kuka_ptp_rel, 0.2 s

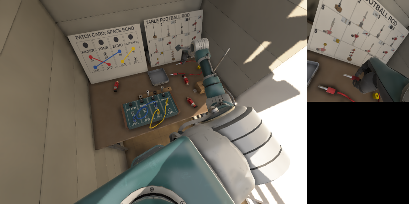R joints 13 40 14 81 30 -69 14, 536 -521 820, 1 6 -100, 87 -49 -2, 1, tips 15 35 124, 17 58 125, 6 45 63, -10 43 56, -22 42 51. Torso joints 696. Head -30 63. Camera 107 -37 1397, 39 -22 -89, -50 -87 0

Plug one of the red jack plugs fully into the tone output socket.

PTP_REL {A1 -0.80, A2 3.12, A3 -1.78, A4 4.76, A5 -3.13, A6 -4.49, A7 -0.18}
GRIP(0.0)
SET_thumb({thumb_x -0.1, thumb_y 5.3, thumb_z -3.1})
SET_index({index_x 0.4, index_y -6.1, index_z -4.0})
